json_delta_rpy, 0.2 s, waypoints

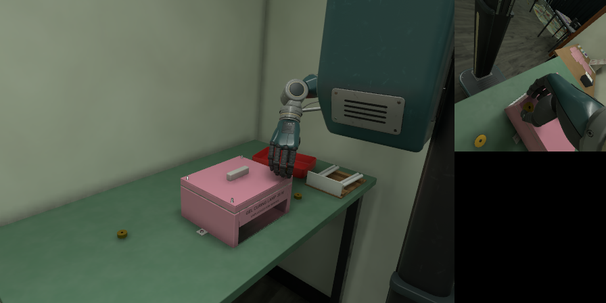R 295 -168 944, 1 -2 -100, -41 91 -3, 37, tips 15 20 124, 21 72 126, 4 72 125, -13 73 122, -28 75 109. Camera -114 592 1322, 60 -71 -36, -76 -65 3

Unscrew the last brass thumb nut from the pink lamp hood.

{"arm": {"position": {"x": 9.8, "y": -6.7, "z": -0.4}, "rotation": {"roll": 1.6, "pitch": 0.5, "yaw": -0.1}, "thumb": {"thumb_x": 0.4, "thumb_y": 0.9, "thumb_z": -0.1}, "index": {"index_x": 0.3, "index_y": 0.2, "index_z": -0.3}, "middle": {"middle_x": -0.1, "middle_y": 0.2, "middle_z": 0.0}, "ring": {"ring_x": 0.2, "ring_y": -0.1, "ring_z": -0.7}, "little": {"little_x": 0.0, "little_y": -0.8, "little_z": 0.0}}}
